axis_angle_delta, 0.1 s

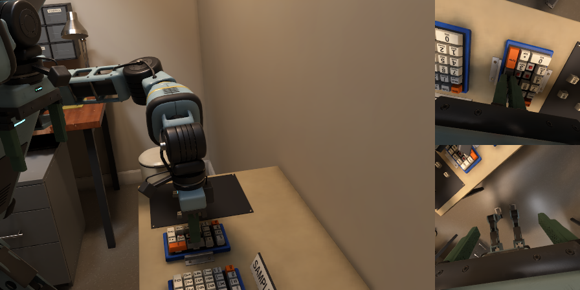R 351 -101 282, 0 0 -100, 0 -100 0, 110. L 578 5 45, 1 -1 -100, -39 92 -1, 6. Base. Camera 802 -652 546, -22 89 -40, 98 21 -6

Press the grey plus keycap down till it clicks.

left position: 0.0 0.0 -1.0; rotation: 0.01 0.98 0.21 0.1; gripper: 0.8
base: 0.0 0.0 0.0
